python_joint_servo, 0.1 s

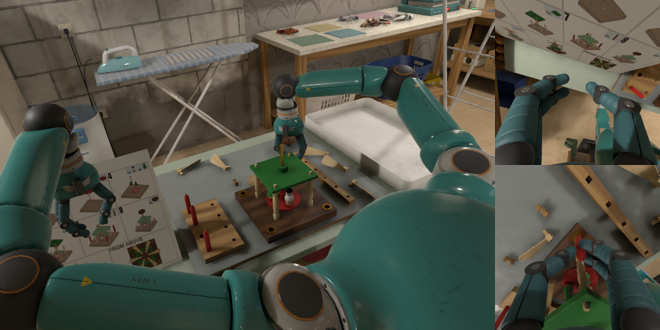R joints 128 65 -86 90 -73 92 17, 551 -185 103, -6 -3 -100, -81 -58 6, 2, tips 0 -9 145, 12 10 146, -12 11 147. L joints 137 91 -88 86 -73 103 -60, 523 400 209, 2 1 -100, 8 -100 -1, 24, tips 0 21 145, 12 -20 146, -12 -20 146. Torso joints 345. Base. Camera -109 403 671, 70 -45 -55, -58 -81 -8
right.servo_j([2.236, 1.130, -1.508, 1.569, -1.266, 1.604, 0.298])
right.gripper.move(0.002)
right.move_thumb(0.000, -0.009, 0.145)
right.move_index(0.012, 0.010, 0.146)
right.move_middle(-0.012, 0.011, 0.147)
left.servo_j([2.391, 1.594, -1.533, 1.506, -1.271, 1.806, -1.043])
left.gripper.move(0.024)
left.move_thumb(0.000, 0.021, 0.145)
left.move_index(0.012, -0.020, 0.146)
left.move_middle(-0.012, -0.020, 0.146)
torso.move(0.345)
base.move(0.000, 0.000, 0.000)

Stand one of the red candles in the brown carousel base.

right.servo_j([2.228, 1.129, -1.509, 1.572, -1.271, 1.596, 0.299])
right.gripper.move(0.000)
right.move_thumb(0.000, -0.001, 0.141)
right.move_index(0.012, 0.004, 0.144)
right.move_middle(-0.012, 0.002, 0.143)
left.gripper.move(0.025)
left.move_thumb(0.000, 0.022, 0.145)
